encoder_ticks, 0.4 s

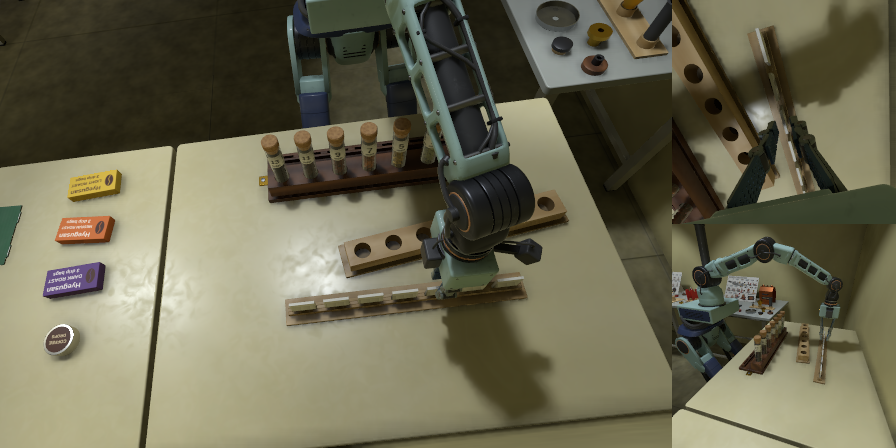R joints 1 63 16 56 -16 63 -76, 684 72 86, 0 0 -100, 100 0 0, 23. Torso joints 343. Base. Camera 868 -79 728, -44 -3 -90, 10 99 -8
2061,2770,2230,2686,1867,2759,1179,23,343,0,0,2048

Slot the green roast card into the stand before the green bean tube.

2057,2799,2225,2681,1864,2735,1186,23,343,0,0,2048
